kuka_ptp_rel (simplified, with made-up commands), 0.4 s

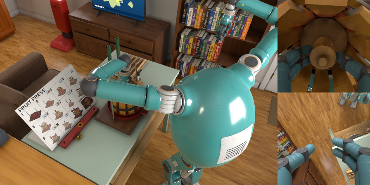R joints 117 99 -80 111 -63 103 114, 359 -361 366, 0 1 -100, -26 96 1, 32, tips 0 -25 146, 12 24 146, -12 25 147. L joints 85 83 -78 123 -88 79 4, 382 285 143, 0 2 -100, 59 -81 -2, 40, tips 0 29 145, 12 -28 147, -12 -28 147. Torso joints 474. Base. Camera -526 640 1129, 63 -31 -71, -44 -90 0

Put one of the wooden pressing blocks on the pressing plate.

L: GRIP(58.2)
L: SET_thumb({thumb_x 0.0, thumb_y 15.5, thumb_z 1.2})
L: SET_index({index_x 0.0, index_y -14.3, index_z 0.8})
L: SET_middle({middle_x 0.0, middle_y -13.2, middle_z 0.8})
